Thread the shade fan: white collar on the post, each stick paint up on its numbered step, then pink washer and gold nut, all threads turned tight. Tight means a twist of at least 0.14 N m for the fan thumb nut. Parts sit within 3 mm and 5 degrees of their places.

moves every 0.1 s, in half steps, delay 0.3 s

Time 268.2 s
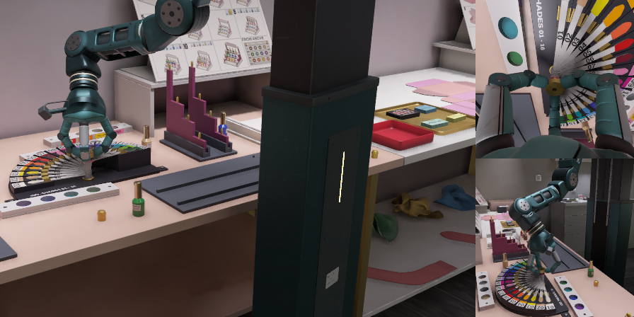C520 R421627601501600500505500600022t500480635i516509635m483510636e478545593

R499498502501614503500
R502498501503612505500
R502496501503606503500t500505498i493497496m507497496
R502496501501594503500t500501500i499499500m501499500
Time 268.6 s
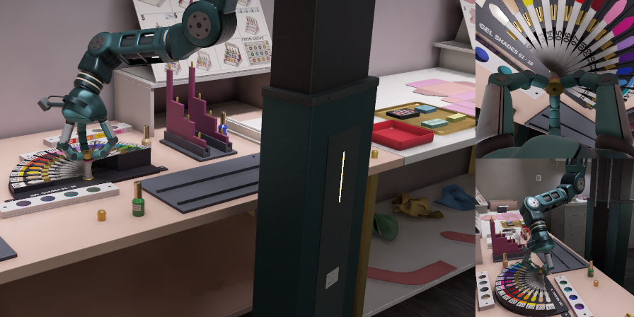C520 R421627601502600500570499572022t500480635i516509635m483510636e488548588

R502498501501584503500t500499500i501500500m499500500
R500498500503566503500t500499499m499501499
R500498500503534503500t500498499i502501499m499501499
Rt500498499i502501499m498501499
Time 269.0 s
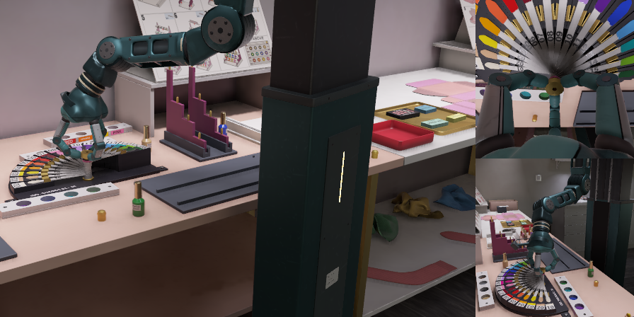C520 R421627601502600499600498501024t500479636i517510636m482510637e498550583

Rt500496500i504502499m497502500
Rt500497500
Rt500498501i503502501m497502501
R499500502499498502500
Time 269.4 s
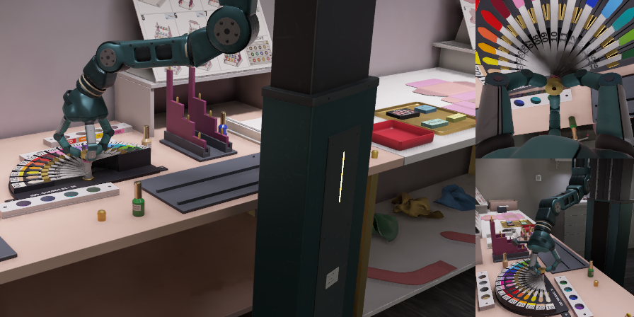C520 R421627601501600500599499486028t500477635i519511635m481511636e500550582

R497500501499494502500
R500500500500480500500
R500500500500454500500
R500500500500432500500
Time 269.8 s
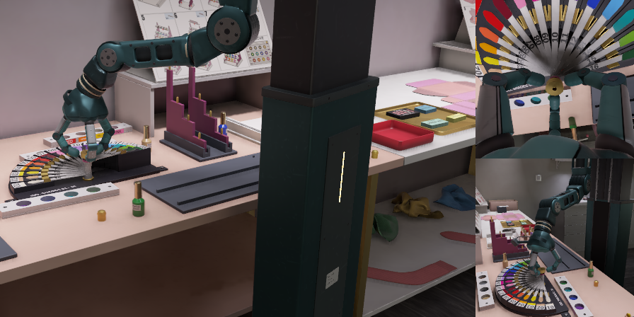C520 R421627601500600500599500487035t500474636i522513636m478513636e500550582

R497500501500416500500
R497498501500402500500
R497498501500392500500
R497500501499390502500
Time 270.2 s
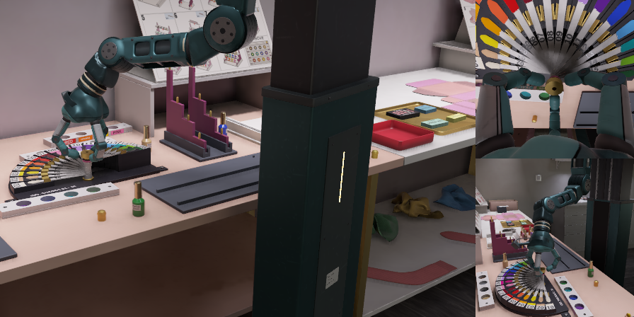C520 R421627601500600500595500531035t500474636i522513636m477513636e497550584

R497500501499390502500
R499500502500388500500
R499500502503388499500
R500500500501390498500
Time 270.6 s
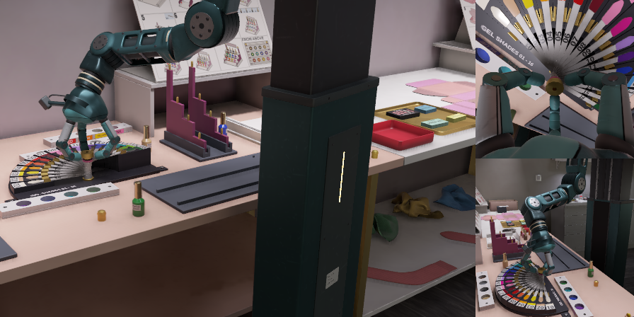C520 R421627601499600500555500584035t500474636i522513636m477513636e489549588

R501498498501390498500
R500498500501390498500
R500500500500390500500
R498500499500390500500
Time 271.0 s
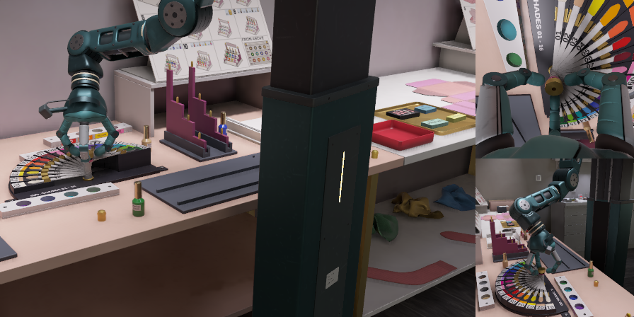C520 R421627601499600500478500598035t500474636i522513636m477513636e475545593

R499500497501390498500
R499498497501390498500
R500498500500390500500t500506500i496498500m504498500
R500500500502390501500
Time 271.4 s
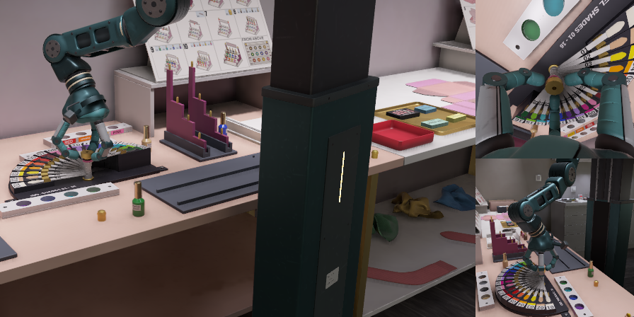C520 R421627601499600500410499544035t500474636i522513636m477513636e462539593

R503500499503414499500i496498500m504497500
R503500499501456498500t500498500i496498500m504497500
R498500499500488500500t500497500i496498500m504497500
Rt500499500i499500500m501499500
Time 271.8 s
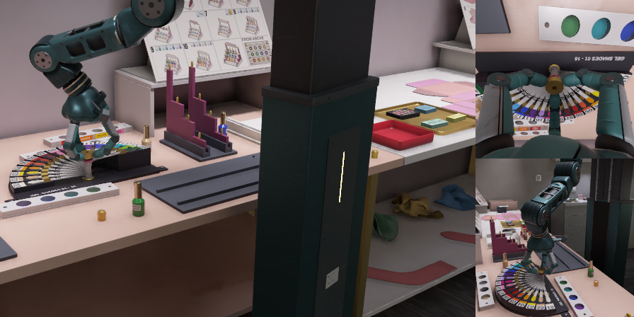C520 R421627601500600500404500472027t500479636i519511636m481511637e463540587

R500502500500524500500t500507497i492495495m508495494
R502500501500562500500t500513493i485491488m515491488
R501500503500592500500t500516489i480489483m520488482
R501498503500602500500t500515490i482489484m519489483
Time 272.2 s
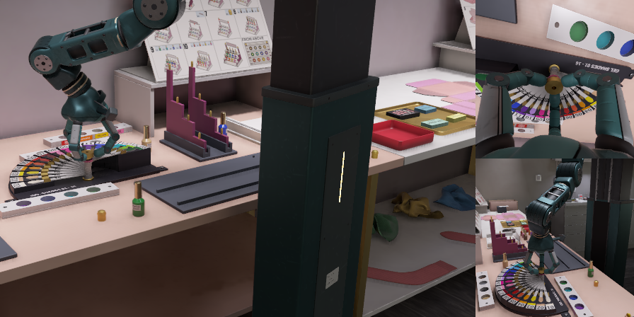C520 R421627601500600500404500472024t500478636i517510636m483510637e463540587

R502496501499604502500i482490486m518489485
R502496501497604501500t500514491
R502496501497604501500
R501496498499604502500
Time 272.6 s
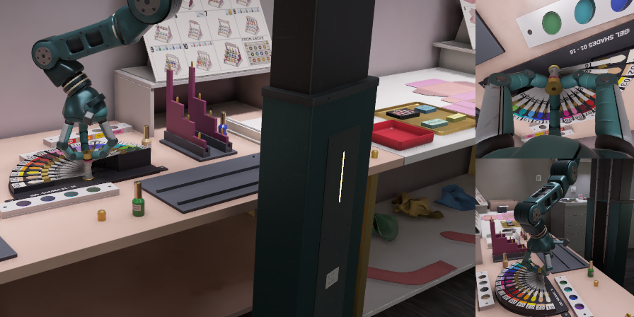C520 R421627601500600501405500530020t500480635i515509635m485509635e461538591

R501496498500604500500
R501496498499604502500
R501498498499604502500
R499496497499604502500
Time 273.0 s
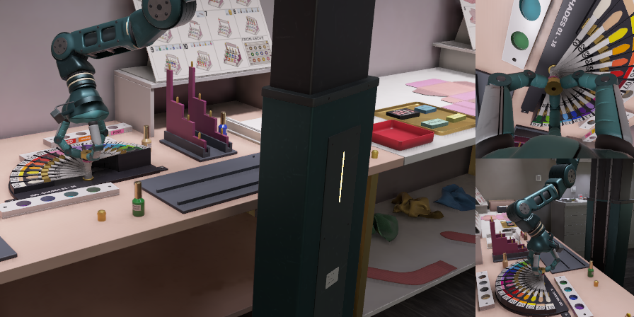C520 R421627601500600501451499587021t500480635i515509635m484509635e467541594

R499496497499604502500
R499498497501604503500
R497498501502606501500
R499498502500606500500
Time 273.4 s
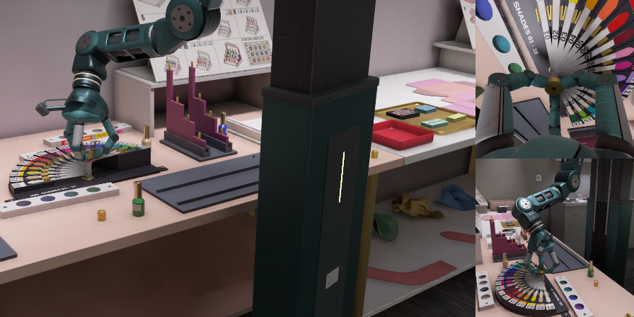C520 R421627601500600499532501595021t500480635i516509635m485509635e483547591

R501498498500602500500
R498498499501598503500
R496498501504584501500
R498498499502550501500
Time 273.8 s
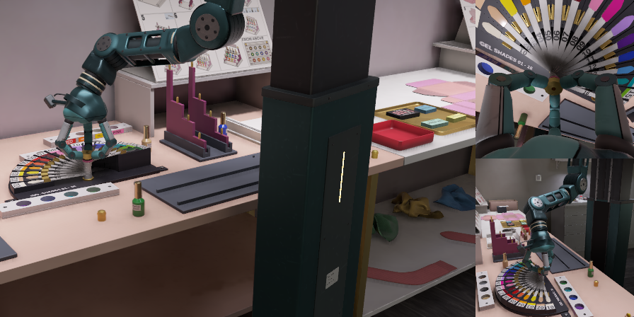C520 R422627601501600499587500549021t500480635i516509635m484509635e494549585

hold
hold
R501498498500532500500
R501498498500556500500i481491485m520489485
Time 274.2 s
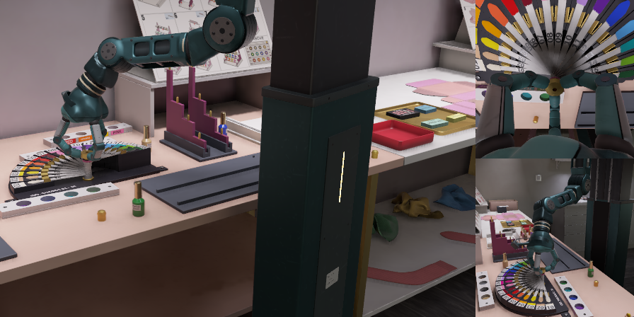C520 R421627601500600500599500513021t500482635i516509635m483510635e498550583

R499498497502544501500i481491485m520489484
R496498501502518501500i482491485m519490485
Ri482491486m518490486
Rt500514490i482491486m518491486
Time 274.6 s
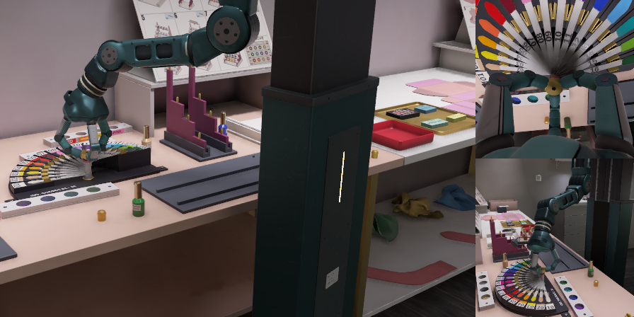C520 R422627600500600500599500489021t500480635i515509635m485509635e500550582

Rt500511493i486493490m514493490
Rt500504498i495497497m505497497
Rt500499500i500500501m500500501
Rt500499500i501500500m499500500
Rt500498499i501500499m499500499
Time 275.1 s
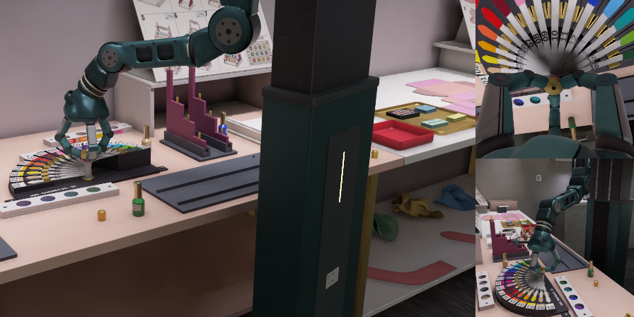C520 R422627600499600500599501488021t500480635i516509635m485509635e500550582

Rt500498500i501500499m499500499
Rt500496500i504502499m496502499
Rt500497501i504503500m495503500
Ri505503500m495503500
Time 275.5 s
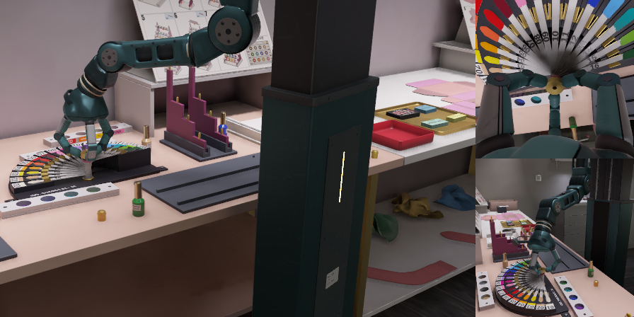C520 R421627600499600500599501486026t500478635i518510636m482510636e500550582

Rt500499501i502501501m498501501
hold
hold
hold
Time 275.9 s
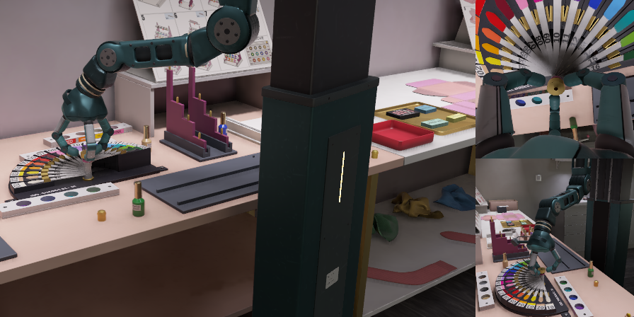C520 R421627601499600500599501487035t500475636i522513636m478513636e500550582

hold
R502498501
R502484501
R506466500
R520444496
R538428491t500497500i502501500m498501500
R554422488t500495500i504502500m496502500
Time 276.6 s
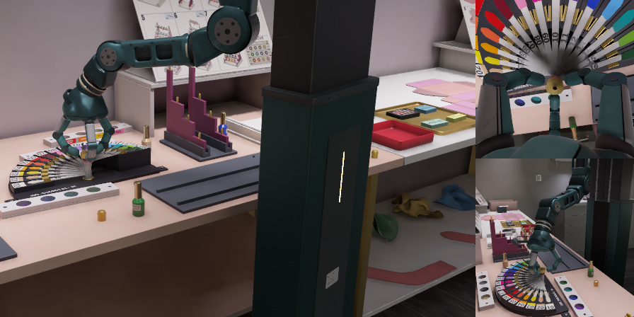C520 R421626601500600500599500487036t500474636i523513636m477513637e500550582

R559422487
R555432486
R544446489
R530466493
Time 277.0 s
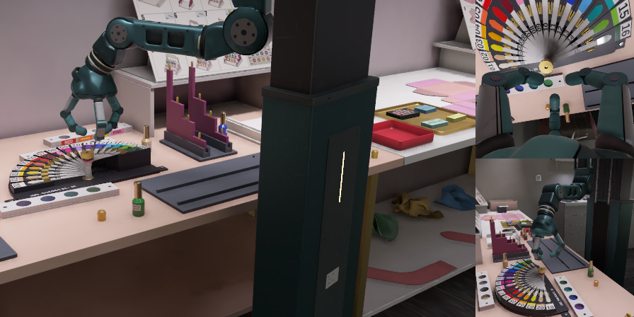C520 R430610599499600500599501487042t500471636i525514636m475514637e513549579

R516482497
R505494497
R501498498
hold
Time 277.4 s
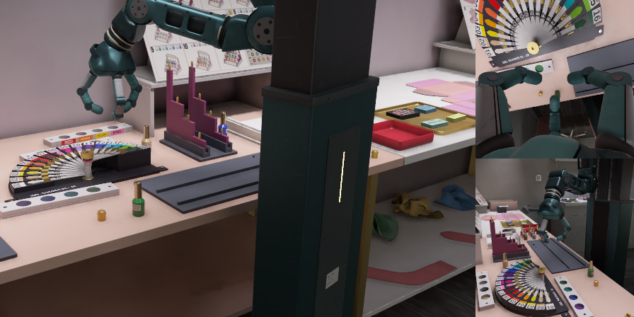C520 R437600597499600500599501487045t500469636i526515636m473515637e519548577

hold
hold
hold
hold
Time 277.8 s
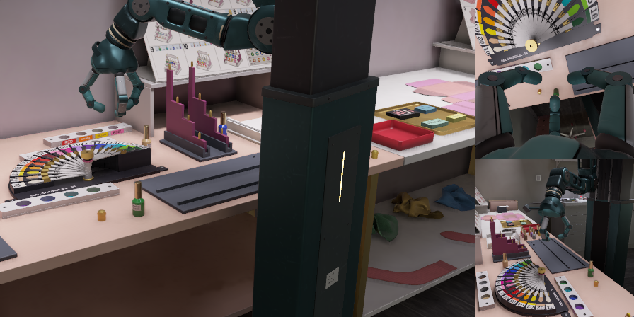C520 R438599597500600500599500487045t500469636i527515636m473515637e519548577

hold
hold
hold
hold
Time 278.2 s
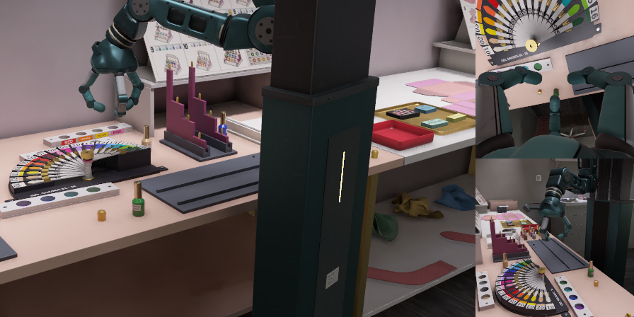C520 R438599597500600500599500487045t500469636i527515636m473515637e519548577

hold
hold
hold
hold
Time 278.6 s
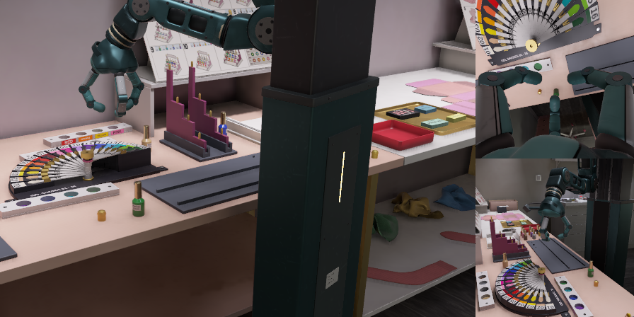C520 R438599597500600500599500487045t500469636i527515636m473515637e519548577

done
